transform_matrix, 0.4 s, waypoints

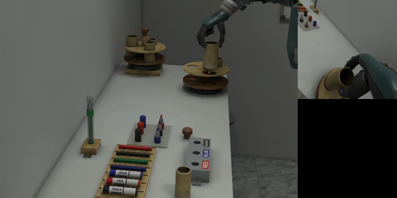R 456 -72 213, -1 0 -100, 79 61 -1, 50, tips 15 13 124, 24 78 125, 7 77 125, -10 43 56, -22 42 51. Base. Camera -294 1729 723, 46 -81 -36, -86 -50 2
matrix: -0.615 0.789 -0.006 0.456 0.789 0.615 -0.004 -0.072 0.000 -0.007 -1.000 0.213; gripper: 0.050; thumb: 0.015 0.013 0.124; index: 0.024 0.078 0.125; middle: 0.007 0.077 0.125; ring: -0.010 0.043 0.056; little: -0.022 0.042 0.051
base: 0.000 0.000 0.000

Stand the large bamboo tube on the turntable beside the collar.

matrix: -0.614 0.789 -0.003 0.456 0.789 0.614 -0.008 -0.072 -0.004 -0.008 -1.000 0.207; gripper: 0.035; thumb: 0.016 0.038 0.120; index: 0.023 0.066 0.123; middle: 0.006 0.064 0.122; little: -0.021 0.041 0.052
